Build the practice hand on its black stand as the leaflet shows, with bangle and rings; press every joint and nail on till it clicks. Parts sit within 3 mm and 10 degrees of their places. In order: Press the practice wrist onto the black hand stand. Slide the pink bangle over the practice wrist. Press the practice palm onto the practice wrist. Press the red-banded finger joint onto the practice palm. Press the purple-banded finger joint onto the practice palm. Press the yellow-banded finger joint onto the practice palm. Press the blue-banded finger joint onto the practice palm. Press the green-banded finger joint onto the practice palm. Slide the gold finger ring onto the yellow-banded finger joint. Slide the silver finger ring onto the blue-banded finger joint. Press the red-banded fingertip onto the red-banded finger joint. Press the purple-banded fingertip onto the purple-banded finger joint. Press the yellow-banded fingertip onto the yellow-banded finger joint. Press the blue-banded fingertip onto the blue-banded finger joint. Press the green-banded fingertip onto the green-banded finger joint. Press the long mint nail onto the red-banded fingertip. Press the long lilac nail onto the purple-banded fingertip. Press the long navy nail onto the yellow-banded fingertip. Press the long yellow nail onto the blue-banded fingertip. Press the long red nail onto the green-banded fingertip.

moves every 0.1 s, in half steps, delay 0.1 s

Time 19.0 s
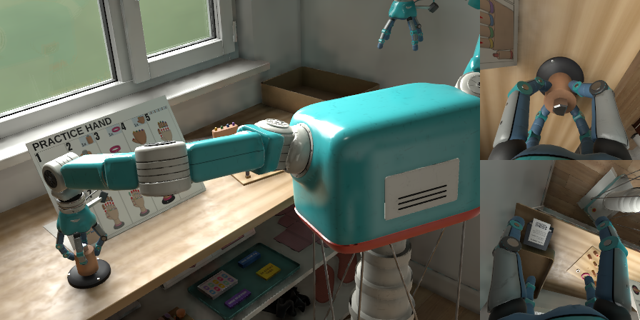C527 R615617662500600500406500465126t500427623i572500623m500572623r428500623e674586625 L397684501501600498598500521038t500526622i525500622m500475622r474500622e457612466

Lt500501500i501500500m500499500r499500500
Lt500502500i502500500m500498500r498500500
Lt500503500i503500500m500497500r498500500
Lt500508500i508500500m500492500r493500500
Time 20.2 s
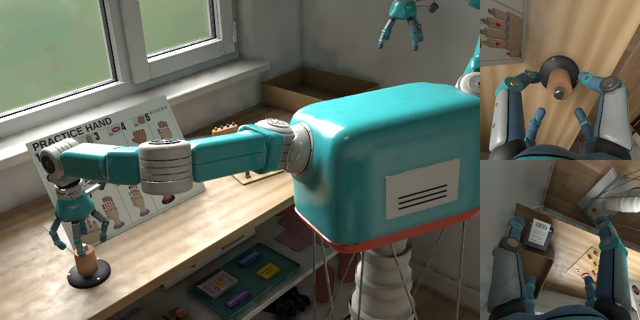C527 R615617662500600500406500465126t500427623i572500623m500572623r428500623e674586625 L399675503500600498598500521075t500544623i544500623m500456623r456500623e458611465

L566466550500492500500e519492488
L578480561500494500500e516494489
L585488565500492500500e510494493
L585494565499492498500e502496499
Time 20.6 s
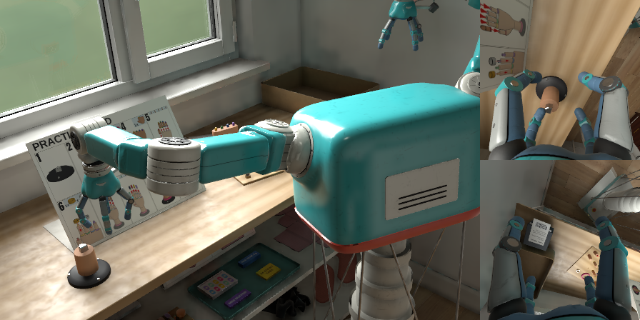C527 R615617662500600500406500465126t500427623i572500623m500572623r428500623e674586625 L414669514500600498596501526075t500544623i544500623m500456623r456500623e462610462

L583496566501492498500e495496505
L583498566502490499500e490496509
L585498565500490500500e482496516
L583498566502490499500e472498527
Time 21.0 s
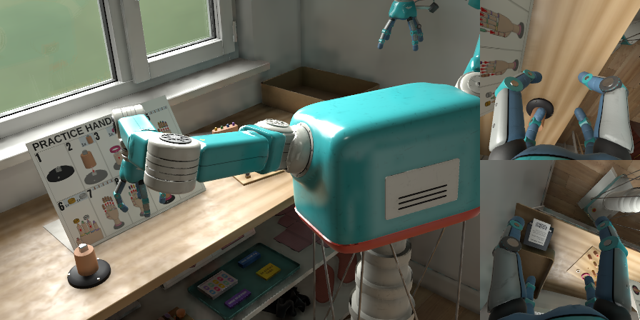C527 R615617662500600500406500465126t500427623i572500623m500572623r428500623e674586625 L432668529500600498594501533075t500544623i544500623m500456623r456500623e462608463

L582498568502490499500e464496535
L581498571502490499500e454494549
L579498573499490498500e442494565
L573498573499490498500
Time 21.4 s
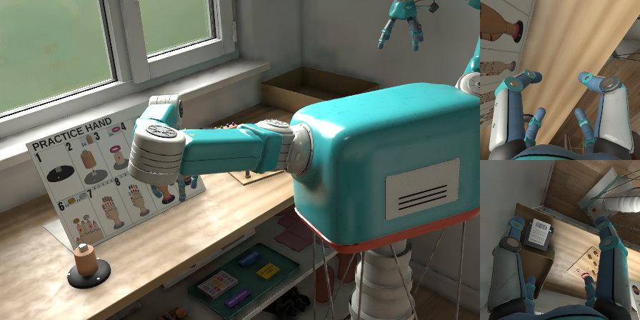C527 R615617662500600500406500465126t500427623i572500623m500572623r428500623e674586625 L451668544500600499592501540075t500544623i544500623m500456623r456500623e454607471

L557498561502492499500
L540496545502494499500e473482560
L534496538500494500500e479478556
L534500540500494500500
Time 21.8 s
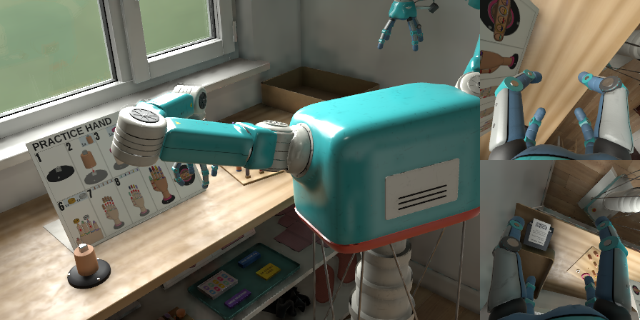C527 R615617662500600500406500465126t500427623i572500623m500572623r428500623e674586625 L462668556500600498589501545075t500544623i544500623m500456623r456500623e444605486

L543498556502492499500
L553496576502490499500
L558498587500490500500
L556498592500490500500
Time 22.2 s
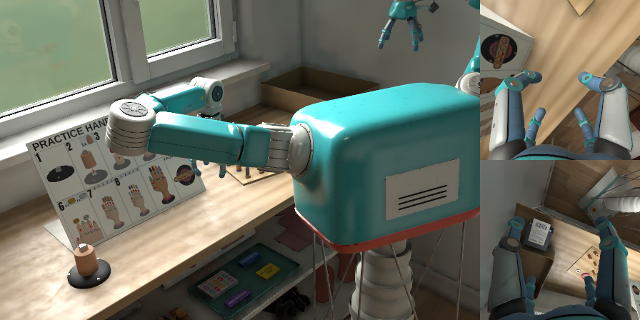C527 R615617662500600500406500465126t500427623i572500623m500572623r428500623e674586625 L472669570500600499586501550075t500544623i544500623m500456623r456500623e435608506

L550496594502490499500
L547496597502490499500
L545498597500490500500
L541498599500490500500
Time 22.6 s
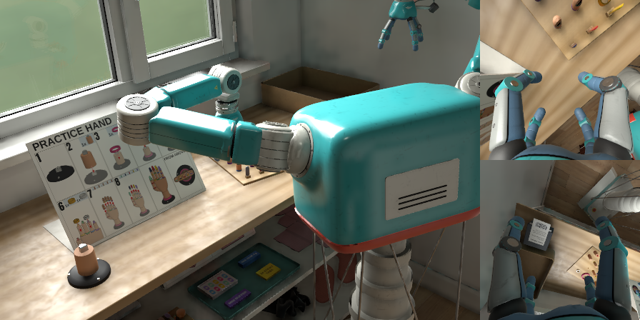C527 R615617662500600500406500465126t500427623i572500623m500572623r428500623e674586625 L483668592500600499582501557075t500544623i544500623m500456623r456500623e433617536

L535498600502488501500e534512598
L531496599502490501500e540508590
L529496600502490499500e548506586
L527498602502490499500
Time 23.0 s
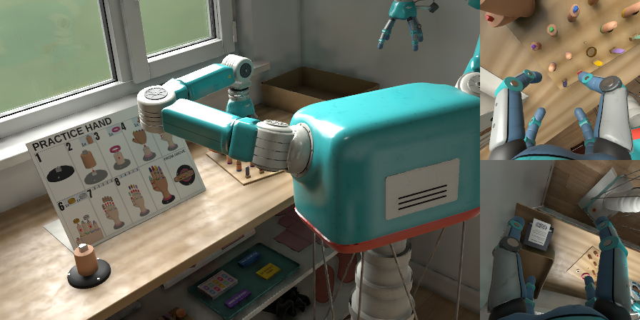C527 R615617662500600500406500465126t500427623i572500623m500572623r428500623e674586625 L490668614500600499577501563075t500544623i544500623m500456623r456500623e440620559

L527498602502492501500
L527498602502492501500
L527502602502490499500
L526512599502492499500
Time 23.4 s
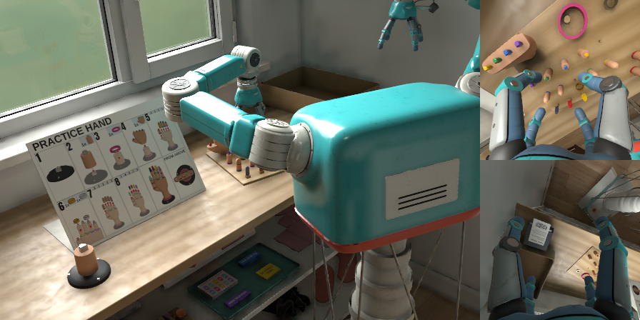C527 R615618662500600500406500465126t500427623i572500623m500572623r428500623e674586625 L497669637500600499572501569075t500544623i544500623m500456623r456500623e453621577

L525526593502492499500
L522540585502492501500
L517552566502494501500
L511560545502496499500
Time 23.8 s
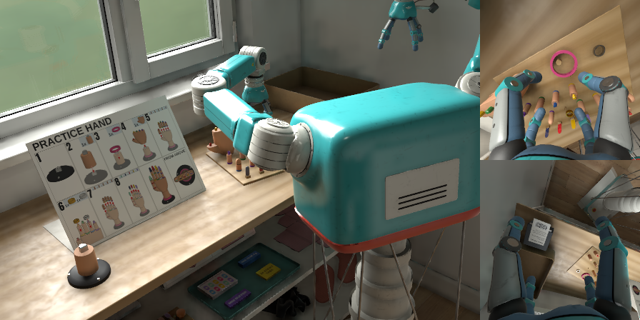C527 R615618662500600500406500465126t500427623i572500623m500572623r428500623e674586625 L502676657499600499568501573075t500544623i544500623m500456623r456500623e471625590

L505556524502496499500
L503548510
L501534502
L500520500
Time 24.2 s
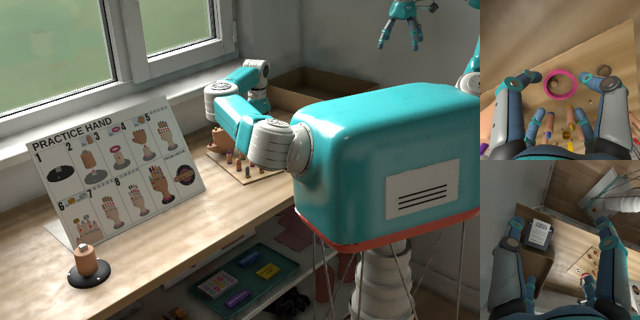C527 R615618662500600500406500465126t500427623i572500623m500572623r428500623e674586625 L503688662500600499566501575075t500544623i544500623m500456623r456500623e478631594

L500510500
L501502498
hold
L499496498500498500500
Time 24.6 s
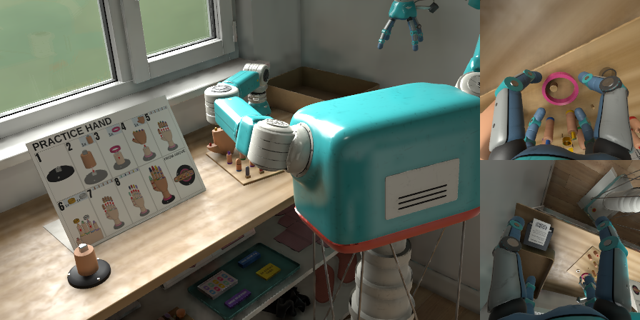C527 R615617662500600500406500465126t500427623i572500623m500572623r428500623e674586625 L503691662500600500566500575075t500544623i544500623m500456623r456500623e478633594

hold
hold
L501502498501500502500
L504510499
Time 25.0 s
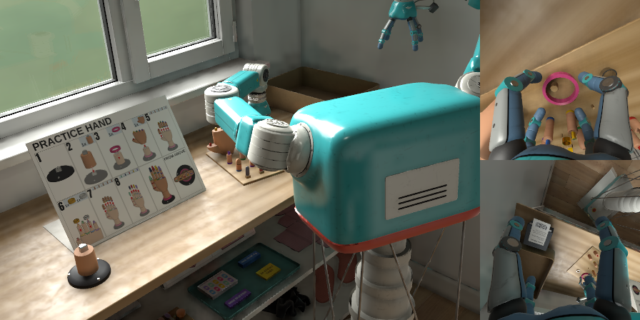C527 R615618662500600500406500465126t500427623i572500623m500572623r428500623e674586625 L503691662500600500566501575075t500544623i544500623m500456623r456500623e478633594

L502516499
L500516500
L499510498
L501506498
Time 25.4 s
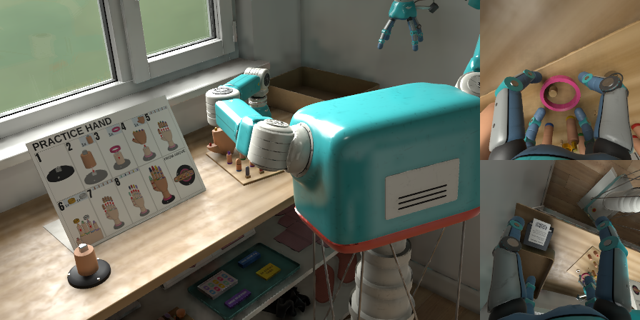C527 R615618662500600500406500465126t500427623i572500623m500572623r428500623e674586625 L503695662499600500566501575075t500544623i544500623m500456623r456500623e479635594

hold
hold
Lt500498500i497500500m500503500r503500500
Lt500495500i495500500m500505500r505500500
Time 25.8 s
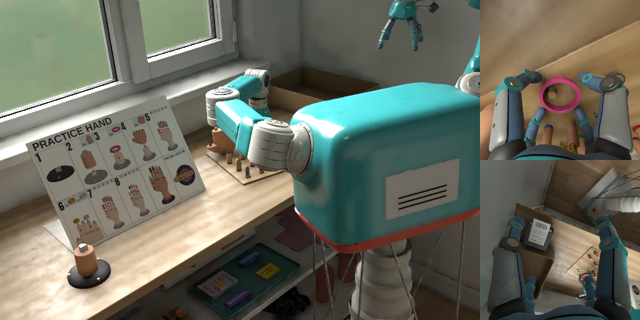C527 R615617662500600500406500465126t500427623i572500623m500572623r428500623e674586625 L503695662499600500566501575075t500544623i544500623m500456623r456500623e479636594

hold
Lt500495500i495500500m500505500r505500500
Lt500495500i495500500m500505500r505500500
Li495500500m500505500r505500500
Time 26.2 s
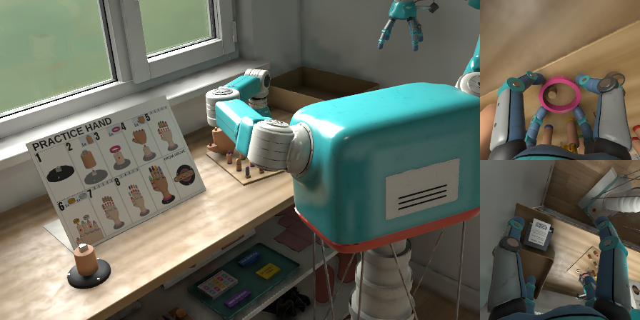C527 R615618662500600500406500465126t500427623i572500623m500572623r428500623e674586625 L503695662499600500566501575064t500539623i540500623m500461623r460500623e479636594

Lt500496500i495500500m500505500r505500500
Lt500499500i495500500m500501500r505500500
Lt500501500i495500500m500499500r505500500
Li500500499r501500500
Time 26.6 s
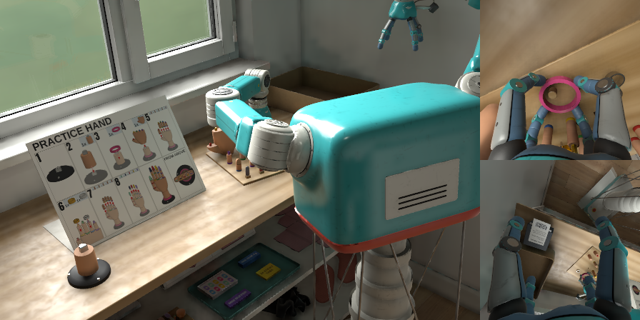C527 R615618662500600500406500465126t500427623i572500623m500572623r428500623e674586625 L503695662499600500566501575059t500536623i537500623m500463623r464500623e479636594

Lt500494499i491500498m500510498r508500498
Lt500486497i480500494m500521495r519500495
Lt500480494i472500490m500528490r528500490
L500490500
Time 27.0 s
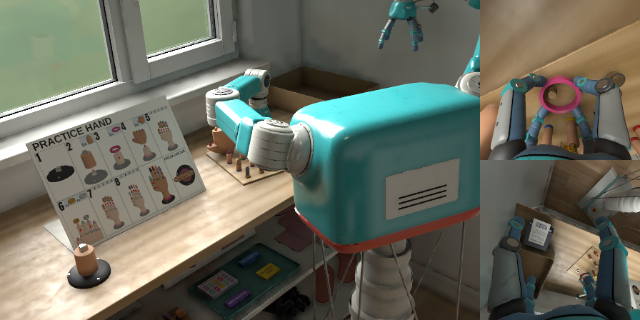C527 R615618662500600500406500465126t500427623i572500623m500572623r428500623e674586625 L503695662499600500566501575056t500535623i535500623m500465623r465500623e479636594

L500482500
L501472498
L501466498
L502470499
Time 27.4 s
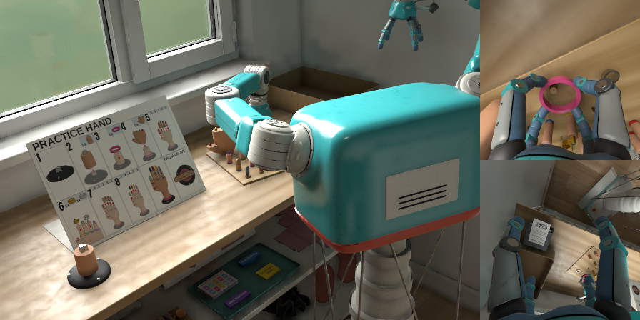C527 R615618662500600500406500465126t500427623i572500623m500572623r428500623e674586625 L503692662499600500566501575055t500534623i534500623m500466623r466500623e479634594

L501478498
L499486498
hold
hold
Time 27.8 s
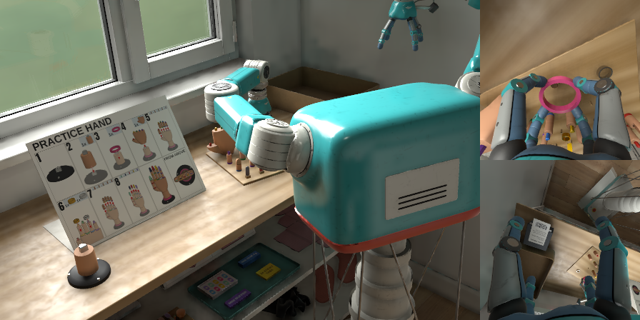C527 R615617662500600500406500465126t500427623i572500623m500572623r428500623e674586625 L503688662499600500566501575055t500534623i534500623m500466623r466500623e478632594

L501482498
L498464494500498500500
L494442481500494500500
L488428466500490500500
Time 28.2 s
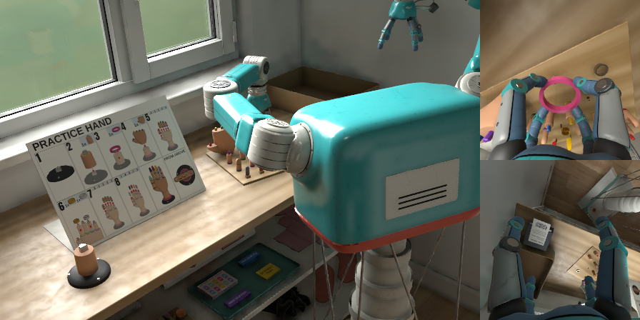C527 R615618662500600500406500465126t500427623i572500623m500572623r428500623e674586625 L503683661499600499565501576055t500534623i534500623m500466623r466500623e478630594

L478430444500488500500
L470442423500486500500
L464460410500486500500
L464474404498484501500
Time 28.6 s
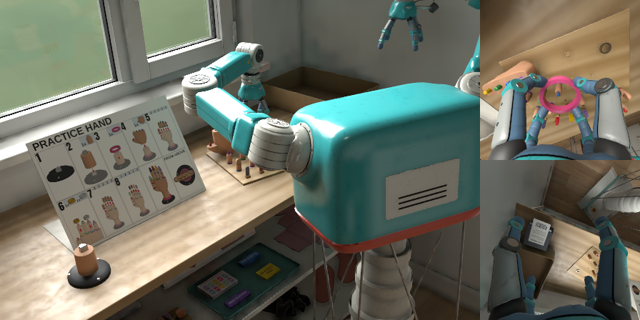C527 R615618662500600500406500465126t500427623i572500623m500572623r428500623e674586625 L497669648499600500557500582055t500534623i534500623m500466623r466500623e465622587

L464486402498484501500
L462492403498484499500
L461496401498484499500
L461496401499482498500
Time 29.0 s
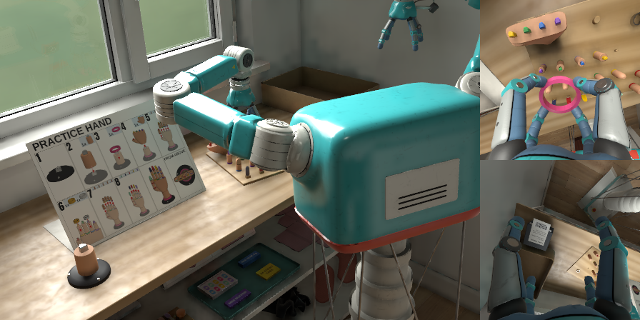C527 R615617662500600500406500465126t500427623i572500623m500572623r428500623e674586625 L489667627499600500547501588055t500534623i534500623m500466623r466500623e449620571

L461496401500482500500
L460496403498482501500
L458496406498482499500
L456496404499482498500
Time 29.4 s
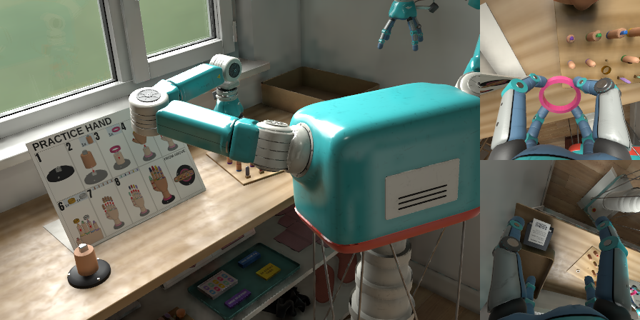C527 R615617662500600500406500465126t500427623i572500623m500572623r428500623e674586625 L480667606499600500534501594055t500534623i534500623m500466623r466500623e437618552

L454496405500482500500
L453496407498482501500
L449494409498482501500
L447494411500482500500
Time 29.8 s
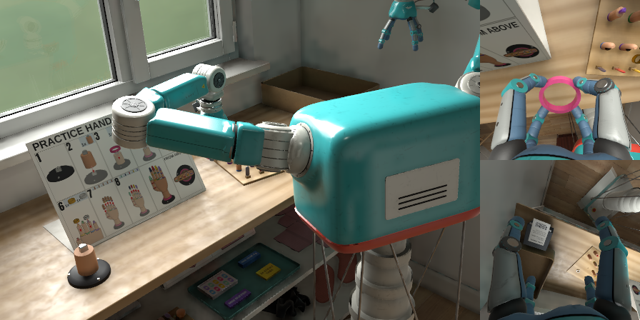C527 R615617662500600500406500465126t500427623i572500623m500572623r428500623e674586625 L470666585499600499521501598055t500534623i534500623m500466623r466500623e432614527

L445496410500480500500
L444496412500480500500
L440496413498482499500
L438494416498482499500e556470399
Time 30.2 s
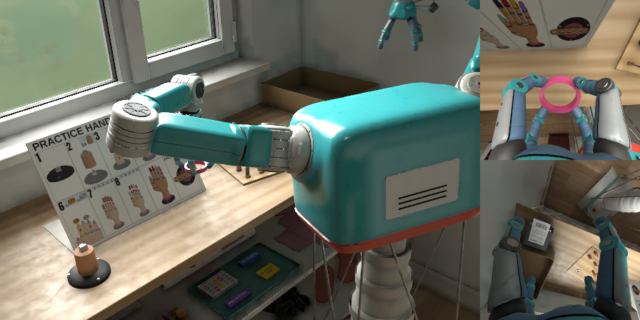C527 R615617662500600500406500465126t500427623i572500623m500572623r428500623e674586625 L457666566500600499506501600055t500534623i534500623m500466623r466500623e438606499

L435494419500482500500e558478411
L433496419500482500500
L431496418500482500500
L431496420501482502500
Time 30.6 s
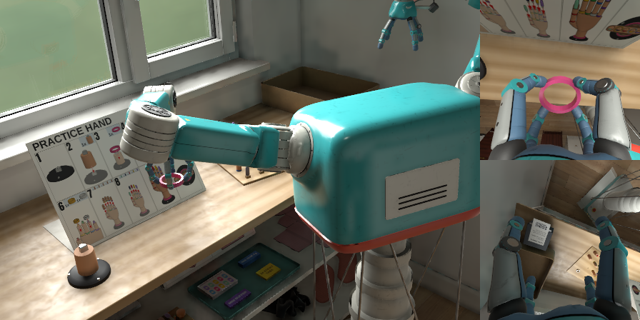C527 R615617662500600500406500465126t500427623i572500623m500572623r428500623e674586625 L443665548501600499492501600055t500534623i534500623m500466623r466500623e450600479

L430496424499482502500
L429496425498484501500e533498470
L427496425500484500500
L427494425500484500500
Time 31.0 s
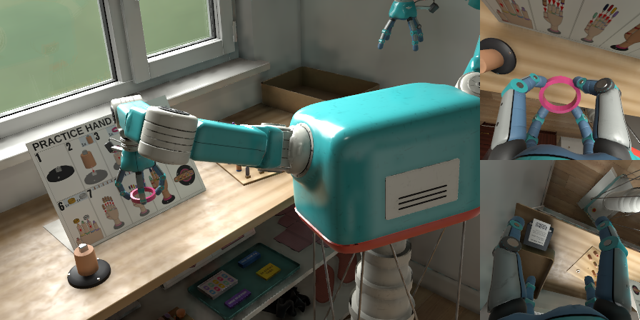C527 R615618662500600500406500465126t500427623i572500623m500572623r428500623e674586625 L427665531500600499480501598055t500534623i534500623m500466623r466500623e460598470

L426496423498484501500
L429498425498484501500
L430502429501486502500e497508497
L435506433501488502500e491512498
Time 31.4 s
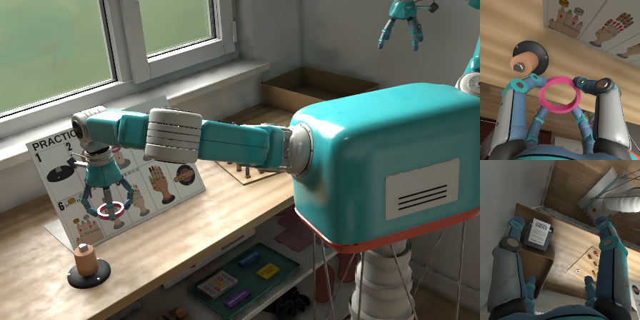C527 R615617662500600500406500465126t500427623i572500623m500572623r428500623e674586625 L411664515501600499468501595055t500534623i534500623m500466623r466500623e463597468

L442512442500490500500e487510504
L453520453498492501500e486508508
L468526470498494501500
L482530480500494500500
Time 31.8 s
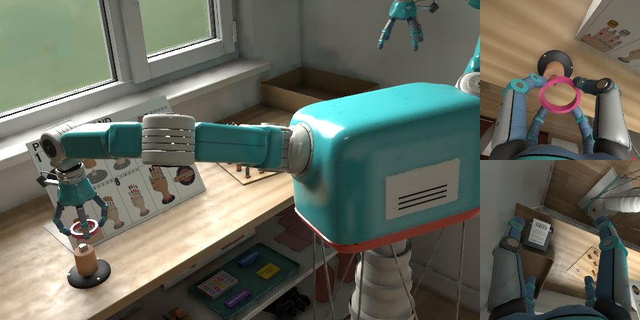C527 R615618662500600500406500465126t500427623i572500623m500572623r428500623e674586625 L399668503501600499461502592055t500534623i534500623m500466623r466500623e461600468

L493524491
L499516498
L500508500
hold
